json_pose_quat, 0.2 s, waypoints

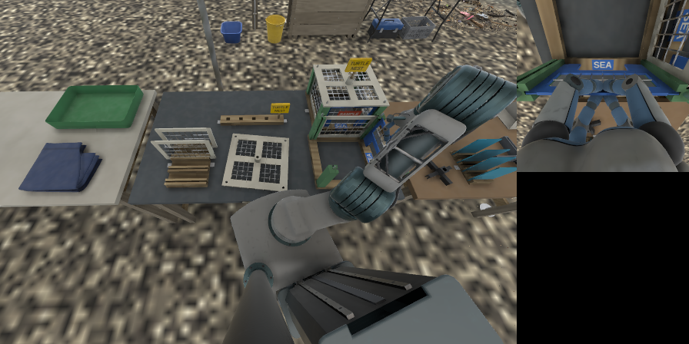R 228 -560 917, 0 0 -100, 43 -90 0, 7, tips 0 -13 156, 13 0 156, 0 13 156, -13 0 157. Base. Camera -2 141 1533, 41 -15 -90, -34 -94 0
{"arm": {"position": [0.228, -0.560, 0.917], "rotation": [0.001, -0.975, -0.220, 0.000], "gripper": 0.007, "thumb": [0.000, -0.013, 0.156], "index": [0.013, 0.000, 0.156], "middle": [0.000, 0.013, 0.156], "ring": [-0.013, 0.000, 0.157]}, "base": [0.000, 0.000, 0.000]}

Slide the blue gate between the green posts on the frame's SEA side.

{"arm": {"position": [0.228, -0.561, 0.913], "rotation": [0.001, -0.976, -0.220, 0.000], "gripper": 0.000, "thumb": [-0.001, 0.009, 0.142], "index": [-0.023, 0.000, 0.127], "middle": [-0.002, -0.024, 0.127], "ring": [0.025, 0.000, 0.126]}}
